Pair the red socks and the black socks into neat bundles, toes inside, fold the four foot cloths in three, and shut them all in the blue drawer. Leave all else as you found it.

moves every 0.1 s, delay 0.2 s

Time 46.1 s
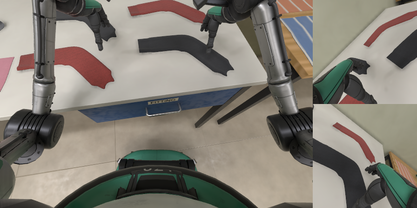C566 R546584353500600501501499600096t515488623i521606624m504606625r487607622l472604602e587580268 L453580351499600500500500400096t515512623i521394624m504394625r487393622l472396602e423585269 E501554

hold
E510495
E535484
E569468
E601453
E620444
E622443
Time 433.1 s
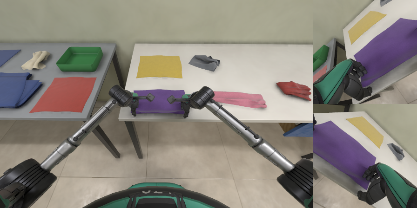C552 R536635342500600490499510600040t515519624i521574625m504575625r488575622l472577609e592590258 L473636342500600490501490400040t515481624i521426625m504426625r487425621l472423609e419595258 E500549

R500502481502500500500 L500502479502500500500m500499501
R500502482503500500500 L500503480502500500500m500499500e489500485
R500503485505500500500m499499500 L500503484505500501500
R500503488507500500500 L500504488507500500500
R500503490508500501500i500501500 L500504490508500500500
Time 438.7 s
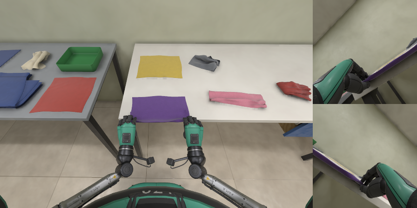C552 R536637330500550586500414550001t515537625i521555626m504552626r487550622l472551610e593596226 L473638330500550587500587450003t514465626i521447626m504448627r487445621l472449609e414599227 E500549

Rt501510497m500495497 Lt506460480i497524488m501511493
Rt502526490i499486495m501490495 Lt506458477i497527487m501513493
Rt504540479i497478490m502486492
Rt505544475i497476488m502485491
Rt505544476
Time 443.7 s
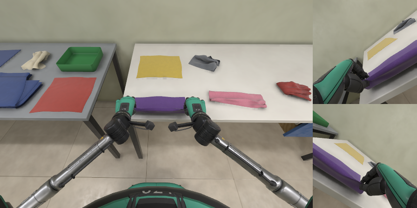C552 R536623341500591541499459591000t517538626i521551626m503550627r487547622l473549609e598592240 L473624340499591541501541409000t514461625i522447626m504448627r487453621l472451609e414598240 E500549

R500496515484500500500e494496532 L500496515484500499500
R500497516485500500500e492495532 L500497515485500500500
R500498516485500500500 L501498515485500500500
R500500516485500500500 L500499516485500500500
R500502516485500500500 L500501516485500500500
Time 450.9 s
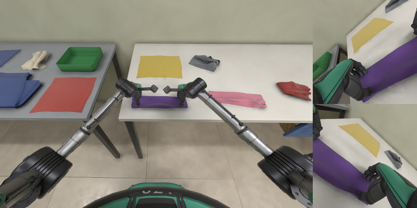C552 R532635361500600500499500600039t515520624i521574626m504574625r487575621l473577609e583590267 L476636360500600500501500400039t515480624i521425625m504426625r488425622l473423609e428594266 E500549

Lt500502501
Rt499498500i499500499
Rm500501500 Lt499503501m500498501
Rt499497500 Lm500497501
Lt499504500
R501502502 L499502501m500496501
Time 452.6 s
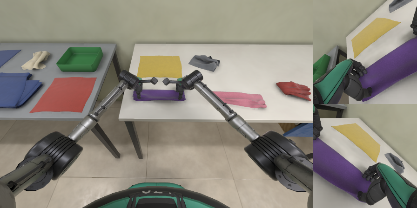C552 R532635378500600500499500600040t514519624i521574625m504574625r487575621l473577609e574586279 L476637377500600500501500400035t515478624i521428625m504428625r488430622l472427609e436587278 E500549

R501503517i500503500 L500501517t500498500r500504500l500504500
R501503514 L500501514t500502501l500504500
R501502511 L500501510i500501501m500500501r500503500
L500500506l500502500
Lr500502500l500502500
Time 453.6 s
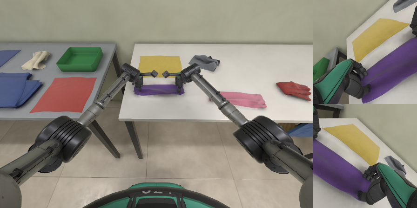C552 R532635386500600500499500600041t515519624i521575625m504574625r487575621l473577609e568581284 L476637385500600500501500400025t515473624i521433625m504433625r488438622l472436609e441582284 E500549

Rm500503501
Rm500503502
hold
Ri500500501 L500501501
Ri500499500
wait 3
B501498500
Rm499503501 B504488500
B509473500
R505503502 B513459500
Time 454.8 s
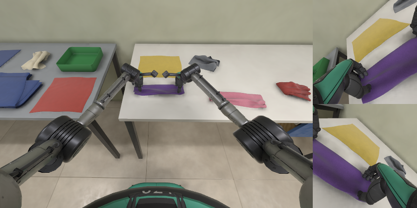C552 R533635386501600500499500600041t515519624i521575625m504575626r487575621l473577609e570582285 L476637386500600500501500400025t515473624i521433625m504434625r488438622l472436609e443582285 E500549

Rm500502500 B516451499
B517449499
B515455499
B511466500
B506481500
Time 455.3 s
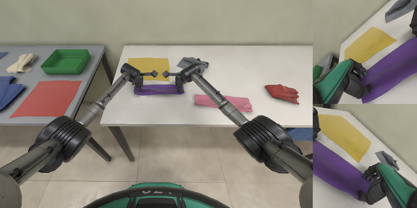C552 R532635386500600500499500600040t515519624i521574625m504574625r487575621l473577609e566581284 L475637385499600500501500400025t515473624i521434625m504434625r488438622l472436609e439582284 E500549

B503489500
B501483500
B501470500
B501460500
Rm500501500 B501457500
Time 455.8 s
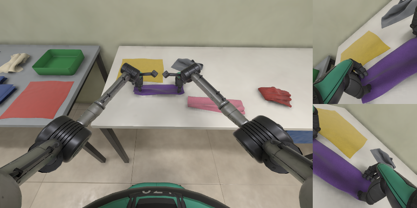C552 R533635386501600500499500600041t515519624i521575625m504576625r487575621l473577609e571581285 L477637386501600500501500400025t515473624i521434625m504434625r488438622l472436609e444582284 E500549

B500463500
B500477500
Rm499501501
hold
hold
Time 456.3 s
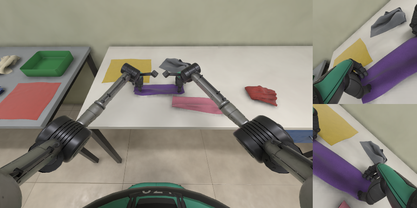C552 R532635387500600500499500600041t515519624i521575625m504575625r487575621l473577609e567581285 L475637386499600500501500400025t515473624i521434625m504434625r488438622l472436609e440582284 E500549

Ri500499500
Rm500500501
hold
hold
Rm500501501
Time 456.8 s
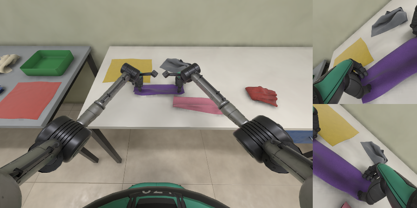C552 R532635386500600500499500600040t515519624i521574625m504574625r487575621l473577609e568581284 L476637386500600500501500400025t515473624i521434625m504434625r488438622l472436609e440582284 E500549

Ri500501500
hold
R500500500500500500500 L500500500
B500494500
B501481500
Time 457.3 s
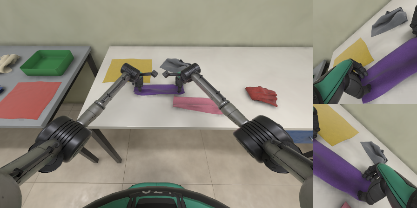C552 R533635386501600501499499600040t515519624i521575625m504574626r487575621l473577609e568581284 L476637385500600500501500400025t515473624i521433625m504434625r488438622l472436609e441582284 E500549

Rm500501500 B502467500
B502457500
B502453500
B502456501
B502466501
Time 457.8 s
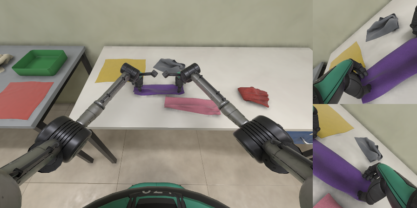C552 R532635386500600501499499600040t515519624i521575625m504574625r487575621l473577609e565581284 L475637385500600500501500400025t515473624i521434625m504434625r488438622l472436609e437582284 E500549

B501480500
B501490500
B502488500
B505478500
B509466500
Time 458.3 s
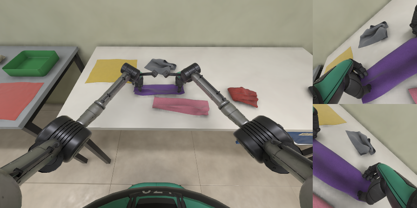C552 R533635386501600500499500600040t515519624i521575625m504575625r487575621l473577609e570581284 L477637385500600500501500400025t515473624i521434625m504434625r488438622l472436609e442582284 E500549

R507502502 B512455499
B513446499
B515441500
B516438500
B516436500
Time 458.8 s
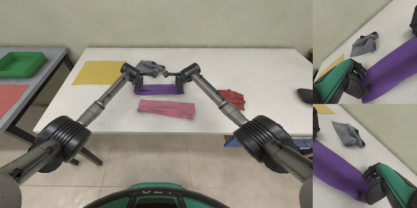C552 R533635387501600501499499600040t515519624i521575625m504575625r487575621l473577609e565581284 L476636386500600500501500400025t515473624i521434625m504433625r488438622l472436609e438582283 E500549

B515437499
B515440499
B514446499
B512454500
B509465500
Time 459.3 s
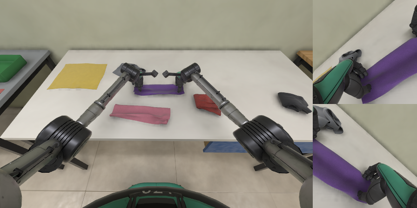C552 R532635387500600501499499600040t515519624i521575625m504574625r487575621l473577609e567581284 L475637385500600500501500400025t515473624i521434625m504433625r488438622l472436609e440582284 E500549

Rm500501500 B506476500
B503489500
hold
hold
hold
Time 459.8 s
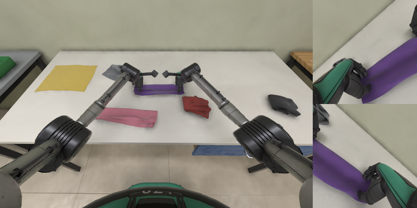C552 R533635386501600500499500600040t515519624i521575625m504575625r487575621l473577609e568581284 L476637385500600500501500400025t515473624i521434625m504433625r488438622l472436609e441582284 E500549

hold
hold
hold
Rm500500501
hold
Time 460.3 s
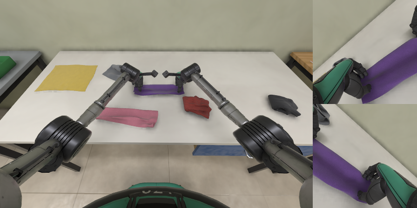C552 R532635386501600500499500600040t515519624i521575625m504575625r487575621l473577609e568581284 L476637385500600500501500400025t515473624i521434625m504433625r488438622l472436609e441582284 E500549

hold
R500500500
L500500500
R500496500 L500496500
R500491500 L500491500
R500487500 L500486500
R500484500 L500484500t500504500i500495500m500496500r500490500l500490500
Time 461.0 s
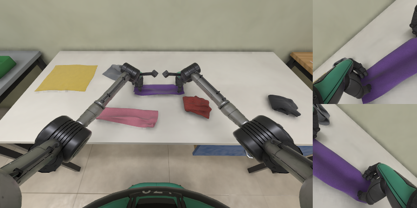C552 R533634386501600500499500600040t515519624i521575625m504575626r487575621l473577609e569581284 L476636385500600500501500400025t515473624i521434625m504433625r488438622l472436609e441582284 E500549

R500484498 L500484498t500508500i500492500m500493500r500487500l500488500
R500484496499500500500m500500499 L499484496499500500500l500489500
R501486491498500500500 L498485491498500500500t500504500l500495500
R503486487497500500500 L497486487498500500500e488502497
R504488482 L497488482498500500500e485504494
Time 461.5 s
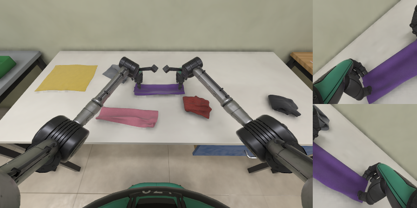C552 R533626385501600500499500600040t515519624i521575625m504574625r487575621l473577609e571581284 L476628384500600499501499400039t515480624i521426625m504427625r488426622l472424609e438582284 E500549

R503488480498499500500 L497489479498500500500e485506491
R504491478498499500500 L497491478498500500500
R504493478498500501500 L496494478498500500500
R504496479 L496496480
R503498482498500500500 L497498482
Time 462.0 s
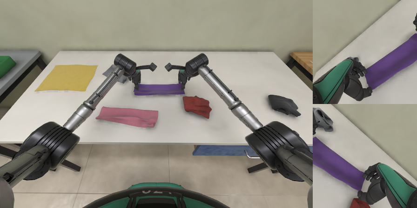C552 R535620374500600496499504600040t515519624i521575625m504575625r487575621l473577609e578584278 L474622373500600496501496400040t515481624i521426625m504426625r488425622l472423609e431586279 E500549

R502499489 L498499489499500500500
hold
R500499500
hold
hold
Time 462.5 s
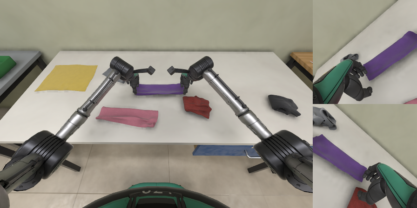C552 R536620369500600495499505600040t515519624i521575625m504575625r487575621l473577609e581585276 L473621368500600495501495400040t515481624i521426625m504426625r488425622l472423609e428587276 E500549

L500499499 B493502500
B480506499
R499498497 B465510499
B454513499
B450514499
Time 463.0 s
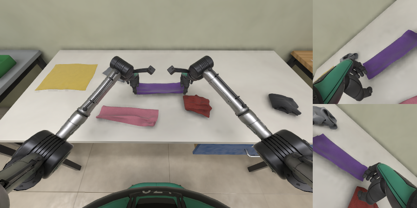C553 R536621368500600494499506600040t515519624i521575625m504575625r487575621l473577609e580585273 L473622367500600494501494400040t515481624i521426625m504426625r488425622l472423609e428587273 E500549

B455513498
B466509499
B482505500
hold
hold
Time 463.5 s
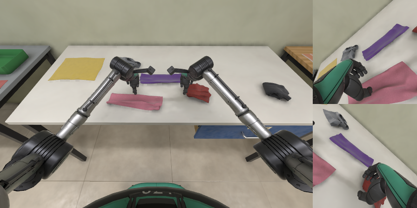C552 R536619370500600495499505600040t515519624i521575625m504575625r487575621l473577609e581585277 L473621368500600496501496400040t515481624i521426625m504426625r488425622l472423609e429588277 E500549

hold
hold
hold
hold
hold
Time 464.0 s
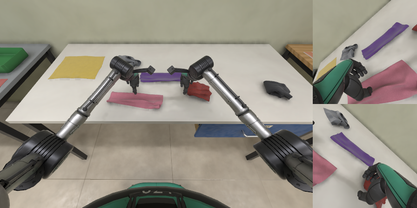C552 R536619369500600495499505600040t515519624i521575625m504575625r487575621l473577609e581585276 L473621368500600495501495400040t515481624i521426625m504426625r488425622l472423609e428587276 E500549

R494501501 L495501501
R487500499 L488500500
R480499496499500500500 L482499499499500500500
R478499495 L480499499
R476500495 L478501499499500500500
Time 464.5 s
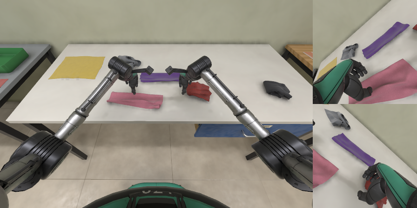C552 R532620369500600494499506600040t515519624i521575625m504575625r487575621l473577609e578585276 L470621368500600495501495400040t515481624i521426625m504426625r488425622l472423609e426587275 E500549

R475501495499500500500 L477501499
R474502494 L477501499498500500500
R474502493499500500500 L477502498
R475502492498500500500 L476502498
R476502492 L478503498499499500500
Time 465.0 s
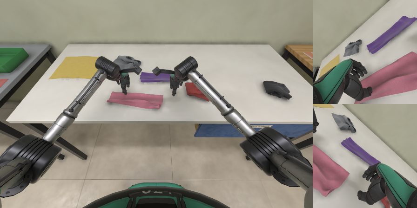C552 R519620366500600493499507600040t515519624i521575625m504575625r487575621l473577609e571586278 L458622367500600492501492400040t515481624i521426625m504426625r488425622l472423609e420587272 E500549

R478503491499500500500 L479503498498499500500
R480504491499500500500 L481504497498500500500
R482505490 L483504496
R484506490499499500500 L485506495499500500500
R487509490 L487509494
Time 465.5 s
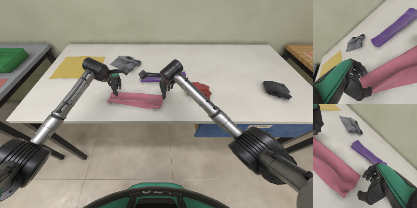C552 R507622361500600490499510599040t515519624i521575625m504575625r487575621l473577609e564587279 L447623366500599490501490401040t515481624i521426625m504426625r488425622l472423609e414586269 E500549

R489513490 L489512492
R491514490 L491514491
R493513490 L493514491
R495512491 L494513492
R496511493 L496510493
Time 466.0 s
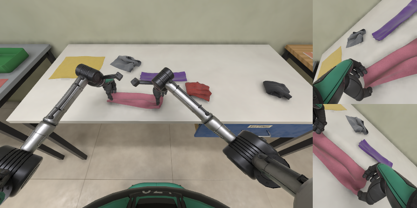C552 R501629356500599489498511599040t515519624i521575625m504575625r487575621l473577609e562590276 L441630361500599489501489401040t515481624i521426625m504426625r488425622l472423609e411588264 E500549

R498506497 L498505496
hold
R500500500 L500500500
hold
hold
hold
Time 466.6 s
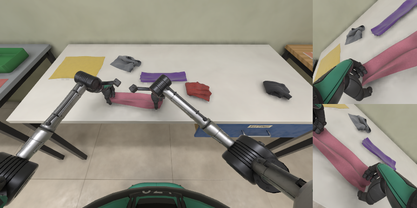C552 R500632354500599489498511599040t515519624i521575625m504575625r487575621l473577609e561591274 L440633360500599489501489401040t515481624i521426625m504426625r488425622l472423609e410588262 E500549

R500499499
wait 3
R500502499 L500502499
R500504498 L500504498
R500504495 L500504496
R500503493e505501498 L500503495
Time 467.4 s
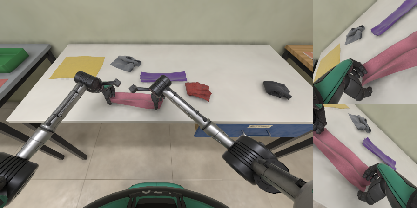C552 R500632353500599489498511599040t515519624i521575625m504575625r487575621l473577609e561591274 L440634359500599489501489401040t515481624i521426625m504426625r488425622l472423609e410589261 E500549

R500503493 L500503494
R500503494 L500504494
R500504496 L500504497
R500505498 L500504499
hold
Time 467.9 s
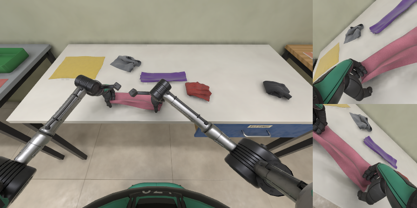C552 R500634350500599490498510599041t515519624i521575625m504575625r487575621l473577609e563592273 L440635357500599489501489401040t515481624i521426625m504426625r488425622l472423609e409589259 E500549

L500503499m500499500
hold
Ri500499500m500500501
hold
Lm500498501
R501501499
R503501499 L502503498
R505502498 L505503496i500499501
R506502498 L507503495
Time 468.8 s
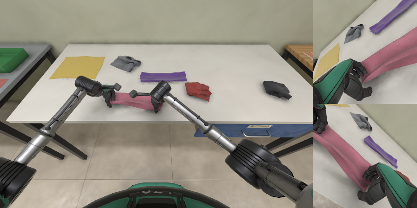C552 R500635350500599490498510599040t515519624i521574625m504574625r487575621l473577609e564593272 L440636357500600490502490401040t515481624i521426625m504426625r488425622l472423609e410590259 E500549

R507501497 L508503495
R509501497 L508503495
R509502498 L509504494
R509502498i500500501 L509504494
R509502497m499501500 L510504494
